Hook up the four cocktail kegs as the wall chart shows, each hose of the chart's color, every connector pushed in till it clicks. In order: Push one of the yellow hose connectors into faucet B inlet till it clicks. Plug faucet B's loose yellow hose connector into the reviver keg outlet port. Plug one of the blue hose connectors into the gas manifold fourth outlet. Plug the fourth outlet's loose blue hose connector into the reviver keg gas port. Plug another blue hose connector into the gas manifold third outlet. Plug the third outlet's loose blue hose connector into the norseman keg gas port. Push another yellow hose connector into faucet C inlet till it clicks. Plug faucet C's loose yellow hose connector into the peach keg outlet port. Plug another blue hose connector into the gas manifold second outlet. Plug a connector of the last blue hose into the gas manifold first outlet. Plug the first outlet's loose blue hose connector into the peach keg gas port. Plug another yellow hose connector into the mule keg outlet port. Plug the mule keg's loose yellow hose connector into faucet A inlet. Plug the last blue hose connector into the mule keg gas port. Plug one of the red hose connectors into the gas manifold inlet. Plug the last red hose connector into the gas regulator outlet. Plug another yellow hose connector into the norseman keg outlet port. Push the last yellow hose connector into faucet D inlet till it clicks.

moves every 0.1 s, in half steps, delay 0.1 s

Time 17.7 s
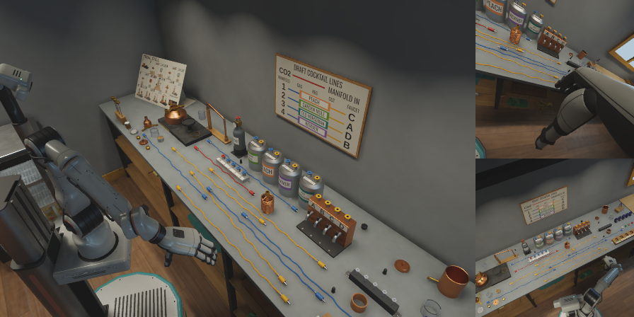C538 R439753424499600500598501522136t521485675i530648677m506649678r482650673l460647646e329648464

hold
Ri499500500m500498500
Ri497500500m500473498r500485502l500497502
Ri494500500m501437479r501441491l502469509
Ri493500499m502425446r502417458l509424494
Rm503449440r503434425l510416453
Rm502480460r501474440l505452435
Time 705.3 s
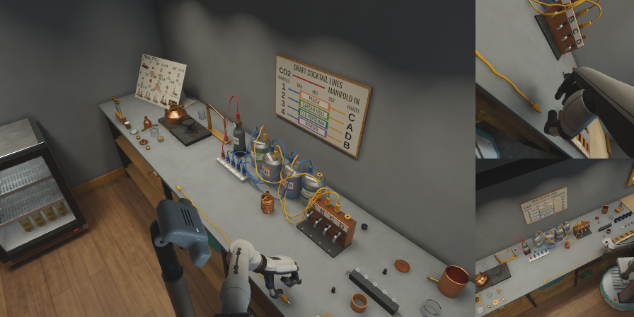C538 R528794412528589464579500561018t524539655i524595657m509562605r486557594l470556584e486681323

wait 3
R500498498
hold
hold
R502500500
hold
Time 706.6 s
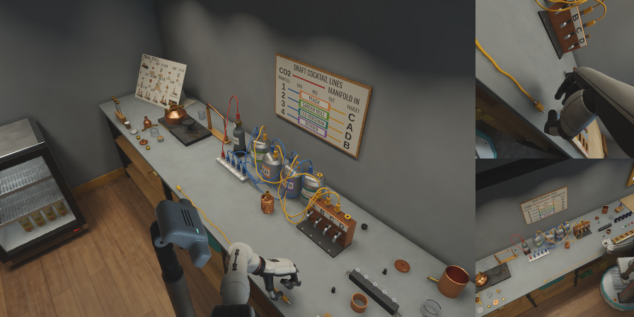C538 R529799411534583457579500562015t525541654i525593656m509562605r486557593l470556584e486681331

R498538500471500479500t500499501i500501501m500500501r500500501l500500501
R498542498478500482500
R500542496487500489500
R500538498
R500528500
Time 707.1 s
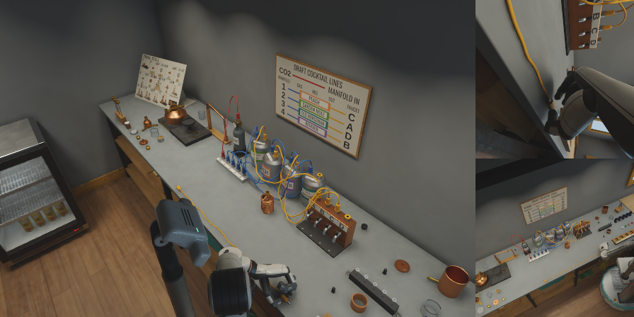C538 R529809410544569443579500561016t524540655i525594657m509562605r486557594l470556585e483685353

R500514498
hold
hold
Rt502505501i501495500
R500504498t501505501
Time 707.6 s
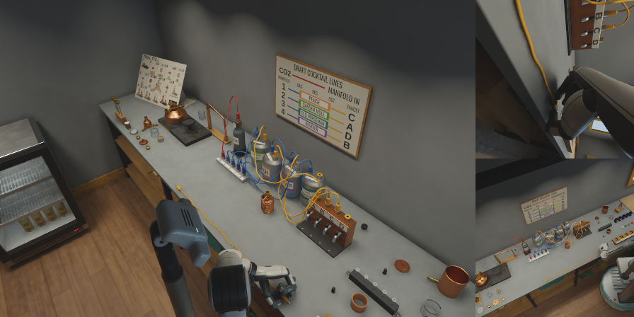C538 R529810410544570444579499561016t523541654i524594657m509562605r486557594l470556585e483685353

R500502498
R500502496i501494500
hold
Rt501502500i500495500
Rt501502500i500494500
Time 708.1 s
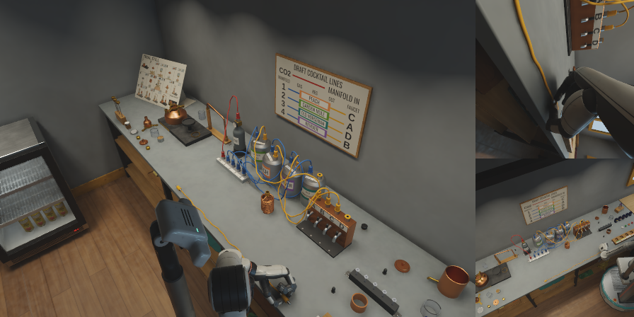C538 R529809411544570444579499561009t523545655i525588657m509562605r486557594l470556585e483685353

Rt501503500i501494500
Rt501503500i501494500
Rt501504500i501494499
Rt500499500i500498499
Rt502507496i502490495m500500498r500500498l501500498
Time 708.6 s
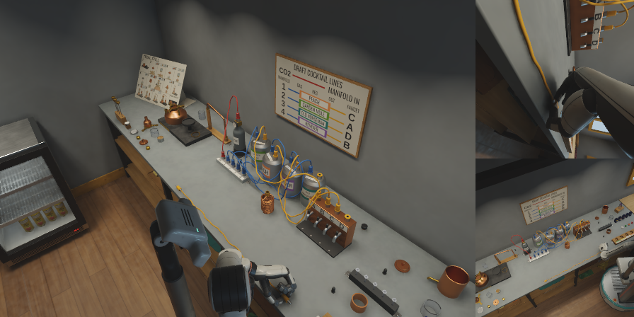C538 R529809411544570444579499561004t524548655i525585657m509562605r486557594l470556585e483685353

Rt503516492i504482490m500499495r500500496l501500496
Rt504523488i505477486r500500496
Rm500500495r500500496l501501496
Rt503523489i504477487m500500495r500500496l501501496
Rm500500496r500500496
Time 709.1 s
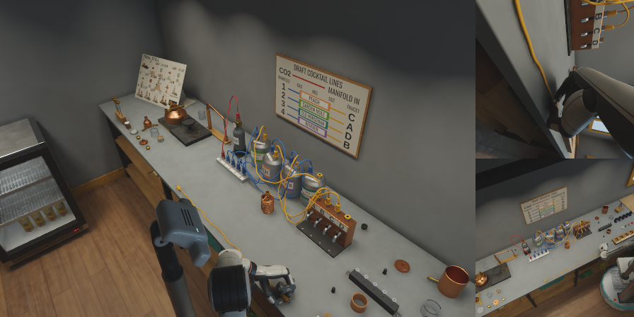C538 R529809411544570444579499561002t524549654i526584656m509561598r486557588l470557579e483685353

R500498496t503523488m500500496r500501496l500501497
R502482498m500500496r500501496l500501497
R506458499i504476486m500500496r499501496l500501497
R519428506502500504500t502519490i503480488m500501496r499501496l500501497
R533414510505500506500t502515493i502484491m500501497r500501497l500501497
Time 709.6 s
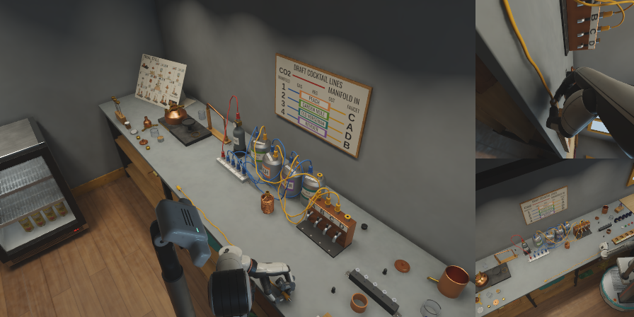C538 R530801411544571444579500562002t524549654i527583657m509562591r486558581l470558574e484683346

R540410514505502508500t502516492i502483490m500502498r500502498l500501498
R542408515507502507500t503518491i503481489m500502498l500501499
R548414519515502512500t503521489i504479488r499502499
R559418524524502515500t503523488i504477486m500501500r499502499
R559426524528502517500
